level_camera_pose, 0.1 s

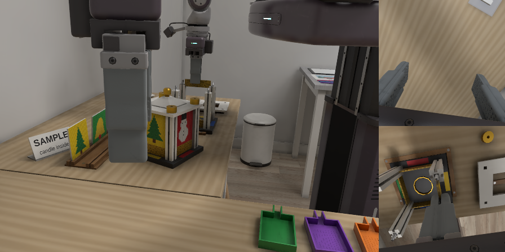R 24 184 992, 0 100 0, 18 0 98, 2. L -48 99 293, 0 100 0, 8 0 -100, 94. Base. Camera 314, 1 32 95, 100 -3 0
R506546498500600500518500598002 L488525323500600500508500400094 B500500500

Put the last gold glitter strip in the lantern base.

R506550498500600500518500598000
